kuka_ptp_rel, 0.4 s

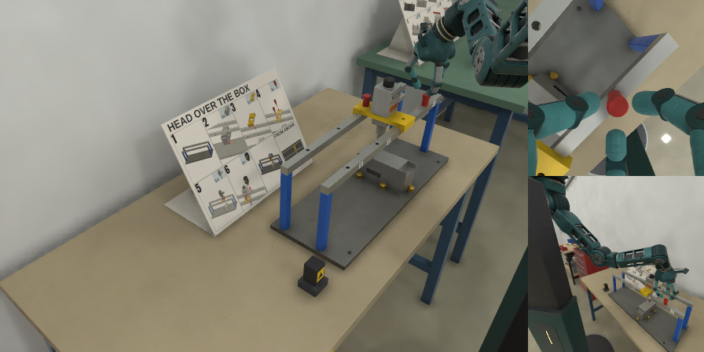R joints 99 36 66 36 -81 105, 45 -558 262, -8 -17 -98, -89 45 -1, 32, tips 0 -24 153, 21 12 152, -21 12 152. Torso joints 844. Base. Camera 492 584 807, -1 -81 -59, -100 1 0

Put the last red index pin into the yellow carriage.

PTP_REL {A1 0.64, A2 -0.65, A3 -5.53, A4 1.10, A5 4.73, A6 -4.75}
GRIP(31.9)
